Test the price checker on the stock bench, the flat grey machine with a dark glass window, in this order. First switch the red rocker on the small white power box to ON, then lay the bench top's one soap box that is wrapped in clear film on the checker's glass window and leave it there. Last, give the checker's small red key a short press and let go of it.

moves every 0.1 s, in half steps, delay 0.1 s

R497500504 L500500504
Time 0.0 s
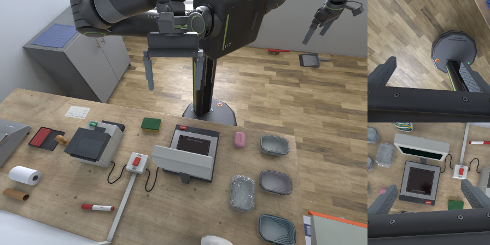C558 R490584327495590457400493498110e430561378 L648631442500600500415500448110e648525495

R497494504e500494500 L500496504
R499484503e501478506 L499484503e498484496
R500470504e501468502 L499470503e498470496
R500458504e500450509 L500458504e499460498
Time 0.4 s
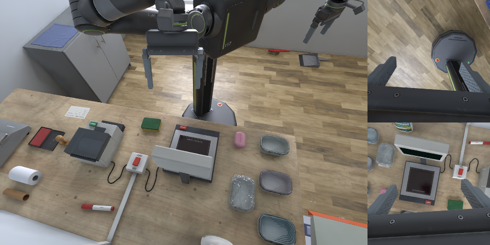C558 R490582326495590457400493498110e430559378 L648629442500600500415500448110e648523495

R498450505e504424525 L502450504e499458503
R498448505e505422529 L502448504e496458506
R500452504e504440516 L500454504e498460501
R499458503e502456504 L500460504e500460496
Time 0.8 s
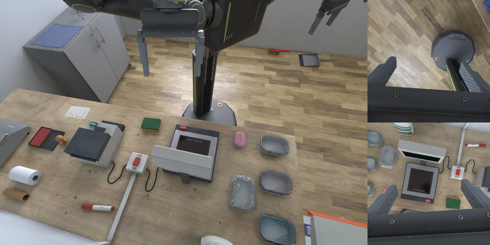C558 R490571327494590457400493498110e431545382 L648618443500600500415500448110e648514496

R498464501e499466494 L501464502e501460493
R498462501e500460500 L500460500e500460496
R499460503e502456504 L499460503e499460498
R498460505e501464497 L500464504e500460496
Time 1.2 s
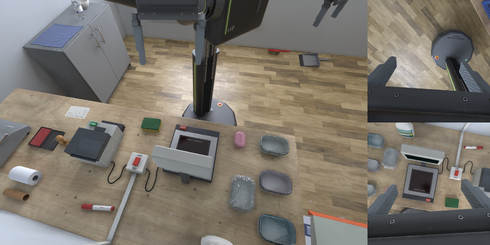C558 R490563326495590457400493498110e431536382 L648610442500600500415500448110e648506496

R499460507e499462498 L500462504e500460496
R500462504e501458502 L500460504e500460496
R499466503e498468492 L500464504e501460493
R499474503e495504464 L500476504e504460482
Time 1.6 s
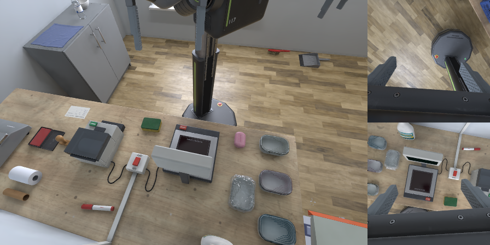C558 R490554327494590457400493498110e431528382 L648601443500600500415500448110e648497496

R499488503e496512470 L501488502
hold
hold
hold
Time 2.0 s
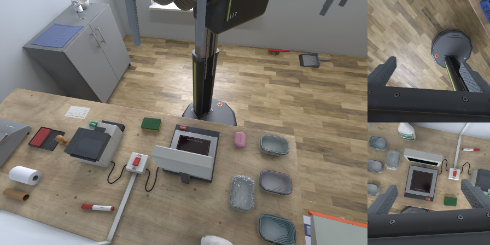C558 R490552326495590457400493498110e430529377 L648599442500600500415500448110e648492494

hold
R495508498501502502460
R489524488502504504460
R480546474504510509460e504528478
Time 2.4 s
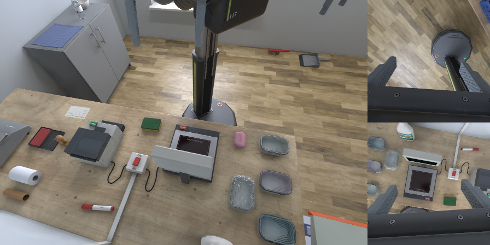C558 R489553326493590457400492499110e431528378 L648599443500600500415500448110e648492495

R470566462506514513460e505494497
R459576458507516514460e504500494
R453580461507514514460e504504491
R447582462507514514460e502512490
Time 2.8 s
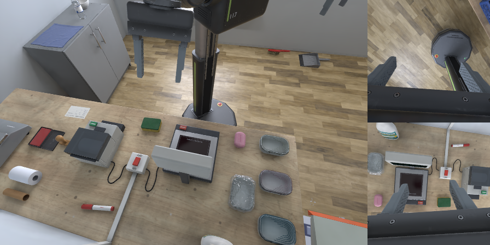C558 R483568316481591464402483509070e431532374 L648599442500600500415500448110e648492494

R442580464506514513460e503506492
R438578466507512510460e496528488
R436578470506512508460e487560484
R434580475505512506468e494534492
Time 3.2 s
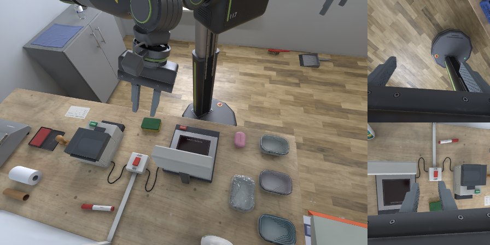C558 R470586308470591472405474517030e431536371 L648599442500600500415500448110e648492495

R430580481505512506500e494516501
R429576489503512505500e501500502 L501500506
R433578496502510504500e499506503
R436580506500510504500e499498503
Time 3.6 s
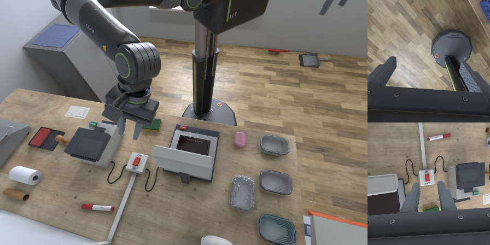C558 R455605303464591478408469524030e430541371 L647599442500600500415500448110e648492495

R438584511497510504500e496508504
R445588516496508500500e496502504
R454592521491506496500e485528510
R462590522487504493500
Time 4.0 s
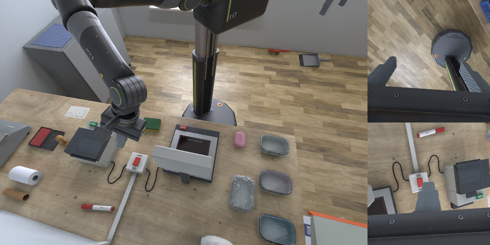C558 R442625304461590479410468531000e429542371 L648598442500600500415500448110e648492495

R470594520485504488500
R479598515480504483500
R488600511477502480500 L500500504
R496596509472502480500
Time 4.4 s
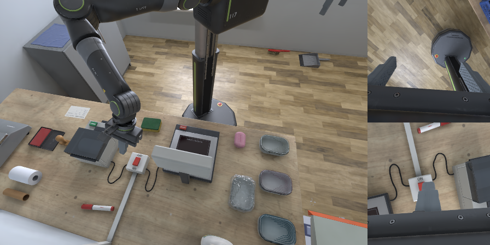C558 R436647307470590469409483537000e422558379 L647599442500600500415500448110e648492495

R503592505472502480500
R504586498482500487500
R501578493491500496500
R501558493497500499500
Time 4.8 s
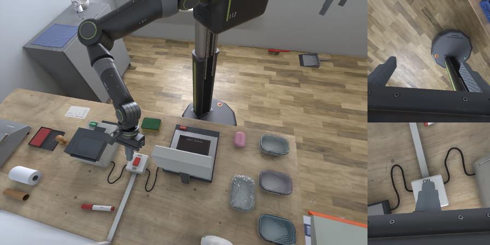C558 R436665308480587456408499539000e419584391 L647599442500600500415500448110e648492495

R501536497
R502516499
R501502502
hold
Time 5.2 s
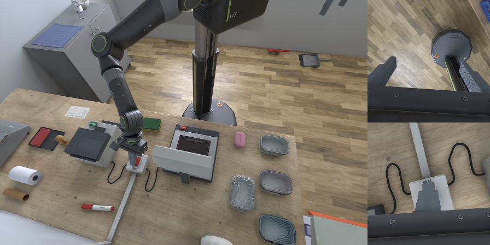C558 R436675306481587455408500539000e422597393 L648599442500600500415500448110e648492494

hold
hold
hold
R501496502
R500494504
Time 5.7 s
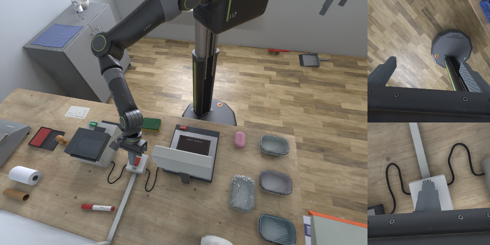C558 R436675306481587455408500539000e422597393 L647599442500600500415500448110e648492494

hold
hold
hold
R501508502
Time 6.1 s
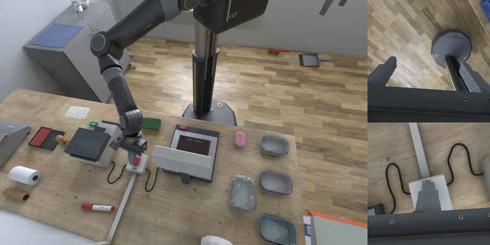C558 R436674306481587455408500539000e422596394 L648599442500600500415500448110e648492494

R501520502
R499524503
R499522503497500499500
R501518502
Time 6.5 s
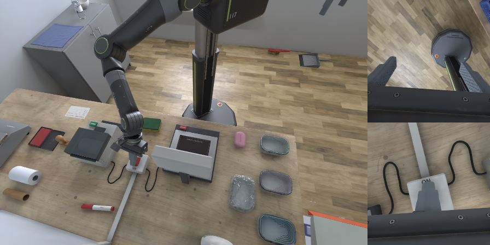C558 R436678306481587455408500539000e424600394 L648599442500600500415500448110e648492494

R503518505
R503512505502500499500
hold
hold
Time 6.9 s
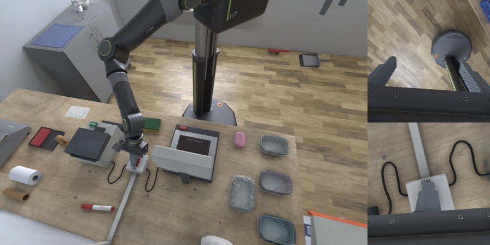C558 R436680306480586453408500538000e425603395 L648599443500600500415500448110e648492494

R503500510
R505484513
R513452522501498497500
R528426529498496501540
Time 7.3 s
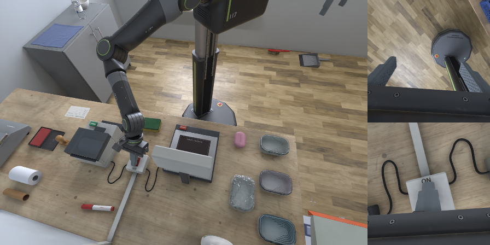C558 R436679307481587454408500539000e424601395 L648599442500600500415500448110e648492494

R557440538498498501540
R583466541500498500540
R598486534500496500540
R604498524500496500540
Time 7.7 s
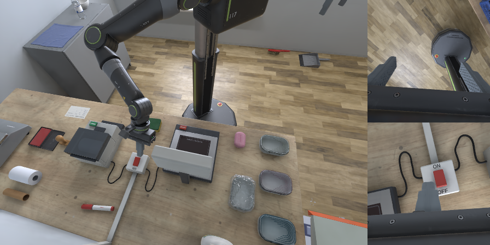C558 R448667314482586453407500536000e420591395 L648599443500600500415500448110e648492495

R607504513500496500540
R607504504500496500540
R607502495498498501540
R608502488498498501540
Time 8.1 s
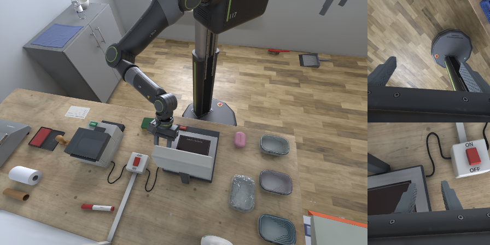C558 R471668317483586452406500534049e431614397 L647599442500600500415500448110e648492494

R608504484499496498540
R605504478500496500532
R604504475
R605504472498498501500
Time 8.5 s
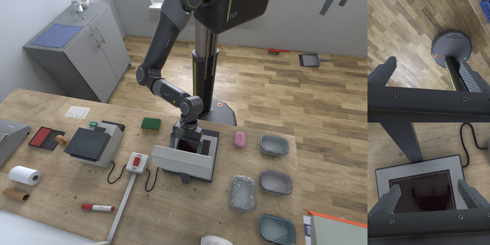C558 R495669313484586452405500532107e456635394 L648599442500600500415500448110e648492494

R602504467497496499500
R597502462
R595502457500498500500
R595504452500496500500
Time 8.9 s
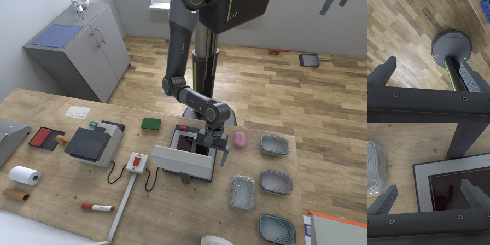C558 R515670306485586451405500530110e483644388 L648599442500600500415500448110e648492495

R593504449497496499500
R590502448
R582502450497498499500
R573502454499496498500
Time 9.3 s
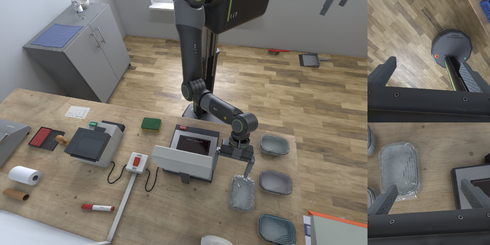C558 R538671294485585450404500528110e505642379 L648599442500600500415500448110e648492495

R553500467
R529498478
R509500491
hold
